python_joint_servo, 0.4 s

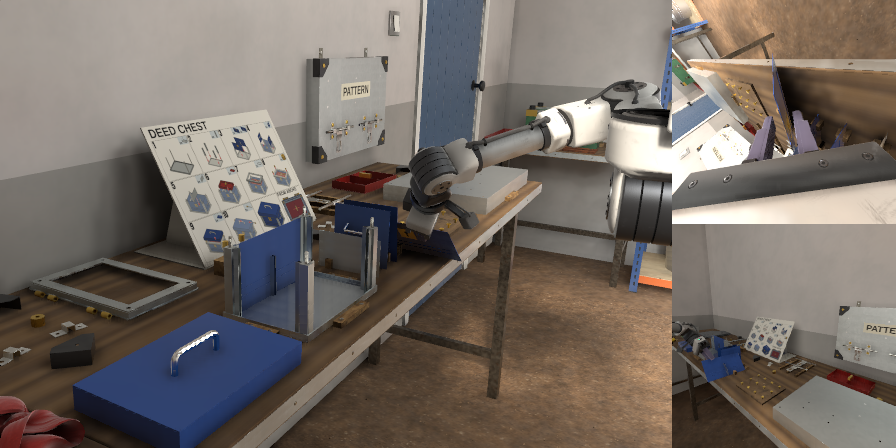R joints 84 103 -101 130 49 -95 45, 644 -285 83, 28 -69 -67, 6 71 -70, 26. Torso joints 578. Base. Camera 224 868 445, 46 -84 -28, -88 -48 2
arm.servo_j([1.474, 1.795, -1.755, 2.274, 0.863, -1.652, 0.792])
arm.gripper.move(0.026)
torso.move(0.578)
base.move(0.000, 0.000, 0.000)

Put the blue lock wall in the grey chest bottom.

arm.servo_j([1.476, 1.789, -1.764, 2.265, 0.850, -1.643, 0.787])
arm.gripper.move(0.000)
